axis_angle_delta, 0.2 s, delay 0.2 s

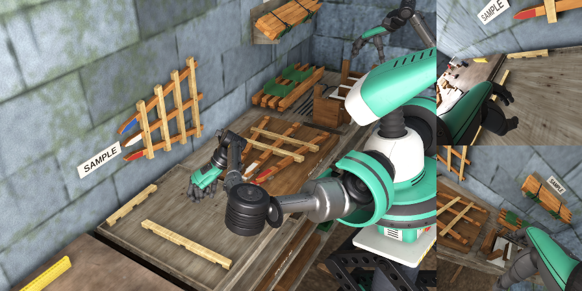R 358 -399 345, 0 0 -100, 100 0 0, 96, tips 15 -12 123, 21 106 124, 4 106 125, -13 107 122, -28 104 102. L 486 349 88, 1 -2 -100, -49 -87 1, 31, tips 15 -24 124, 24 -69 125, 7 -70 126, -10 -40 66, -22 -39 59. Base. Camera -322 1020 959, 62 -57 -54, -71 -70 -6

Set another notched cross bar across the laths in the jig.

right position: 0.0 0.0 0.0
left position: -0.8 11.6 -0.9; rotation: 0.03 0.03 1.00 32.5; gripper: 3.1; thumb: 0.0 0.0 0.0; ring: 0.0 0.0 -0.1; little: 0.0 0.0 -0.1
base: 0.0 0.0 0.0
